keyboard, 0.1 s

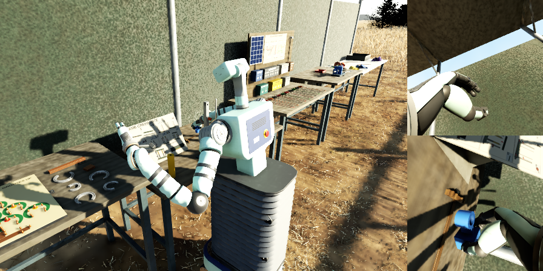R -66 777 1885, 2 73 69, -100 1 2, 30, tips 13 16 105, 20 59 105, 6 59 105. L -365 428 1021, -42 22 88, 41 91 -3, 33, tips 13 -17 104, 20 -62 105, 6 -62 105. Base. Camera 883, -1 41 91, 100 2 0

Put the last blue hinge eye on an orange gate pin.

R> a2 r24 s3 k1 e3 l1 x14
